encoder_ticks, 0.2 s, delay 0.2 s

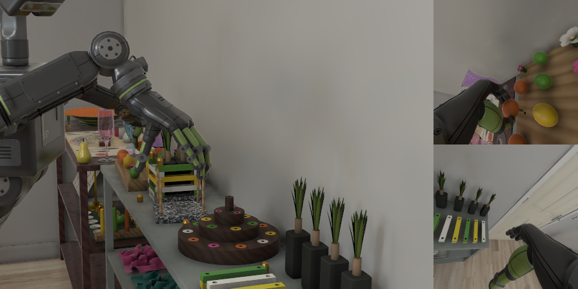R joints 82 87 -56 109 -103 84 -147, 431 -452 319, 0 0 -100, 98 -22 0, 96, tips 15 -12 123, 21 106 124, 4 106 125, -13 107 122, -28 104 102. L joints 87 104 -114 61 57 -26 33, 195 885 100, -17 37 -91, -64 -74 -18, 34, tips 15 -23 124, 24 -73 126, 6 -71 125, -9 -40 59, -21 -40 53. Torso joints 423. Base. Camera 532 -1556 580, -2 98 -19, 100 2 1
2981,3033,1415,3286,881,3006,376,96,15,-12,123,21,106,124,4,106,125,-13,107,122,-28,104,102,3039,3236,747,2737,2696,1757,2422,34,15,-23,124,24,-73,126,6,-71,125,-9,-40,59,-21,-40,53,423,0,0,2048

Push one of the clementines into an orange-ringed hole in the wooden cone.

2980,3033,1415,3286,882,3006,376,96,15,-12,123,21,106,124,4,106,125,-13,107,122,-28,104,102,3011,3332,949,2935,2697,1627,2301,19,18,-42,119,23,-60,123,6,-62,122,-10,-41,56,-21,-41,51,423,0,0,2048
